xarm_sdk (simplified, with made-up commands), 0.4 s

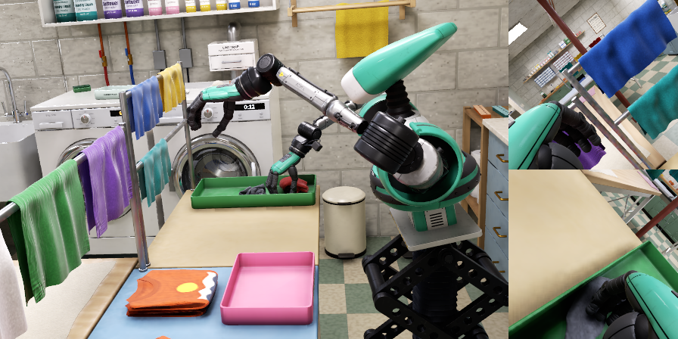R 387 -295 27, 1 2 -100, 94 35 2, 34, tips 15 23 125, 21 71 125, 4 72 125, -13 72 122, -28 74 109. L 556 175 371, 41 -10 -91, -88 22 -42, 32, tips 15 -23 124, 21 -70 125, 4 -71 126, -12 -71 122, -27 -74 109. Base. Camera 369 1550 675, 6 -96 -29, -100 -4 -8
right.set_servo_cartesian([386.8, -295.2, 26.5, 179.0, -0.9, 110.4])
right.set_gripper_position(299)
right.move_thumb(15.3, 22.7, 124.6)
right.move_index(21.1, 71.3, 125.3)
right.move_middle(4.0, 71.7, 124.9)
right.move_ring(-12.6, 72.0, 121.7)
right.move_little(-27.6, 73.9, 109.4)
left.set_servo_cartesian([556.3, 175.0, 370.6, -155.2, 0.1, -104.1])
left.set_gripper_position(287)
left.move_thumb(14.6, -23.3, 124.3)
left.move_index(20.9, -70.5, 125.5)
left.move_middle(3.9, -70.9, 125.6)
left.move_ring(-12.3, -71.4, 121.8)
left.move_little(-27.3, -73.6, 109.3)
base.move(0.0, 0.0, 0.0)

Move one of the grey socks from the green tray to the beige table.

right.set_servo_cartesian([386.9, -295.2, 18.1, 179.0, -0.9, 110.3])
right.set_gripper_position(296)
right.move_thumb(15.3, 23.4, 124.2)
right.move_index(21.0, 71.2, 124.9)
right.move_middle(4.1, 71.8, 125.0)
right.move_ring(-12.6, 71.9, 121.7)
right.move_little(-27.6, 73.7, 109.4)
left.set_servo_cartesian([556.4, 175.1, 370.5, -155.2, 0.1, -104.1])
left.set_gripper_position(290)
left.move_thumb(14.7, -23.0, 124.3)
left.move_index(20.9, -70.4, 125.5)
left.move_middle(3.8, -70.3, 125.0)
left.move_little(-27.2, -73.7, 109.3)
base.move(0.0, -0.1, 0.0)
